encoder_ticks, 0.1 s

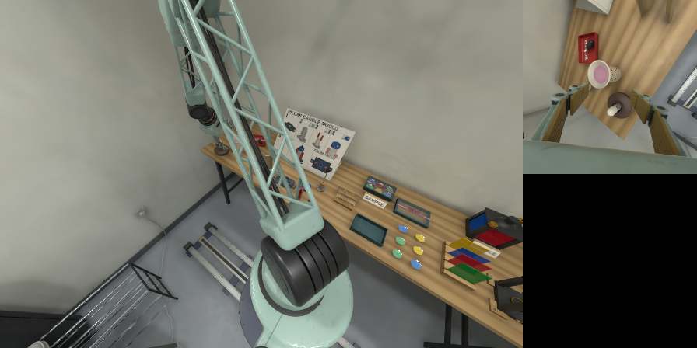R joints 21 43 114 -80 25 37, 724 -420 926, 12 -49 -86, -24 83 -50, 104. Torso joints 159. Camera 27 148 1586, 40 -52 -75, -79 -61 0
2290,2537,3344,1142,2331,2472,104,159

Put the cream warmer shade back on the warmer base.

2273,2542,3385,980,2382,2339,104,159
